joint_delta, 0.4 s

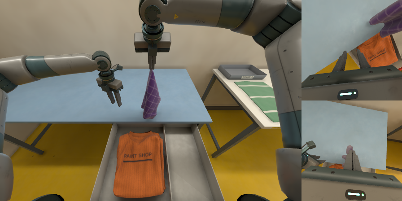R joints 115 18 -88 105 -93 91 87, 616 -4 1184, 47 0 -88, 1 -100 0, 2. L joints 98 43 -97 112 95 -87 42, 562 211 975, 0 0 -100, -44 -90 0, 40. Torso joints 694. Base. Head 0 45. Camera 137 2 1421, 71 0 -71, 0 -100 0

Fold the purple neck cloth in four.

R459549483496483477443498 L489469503477491505384500 B500500500
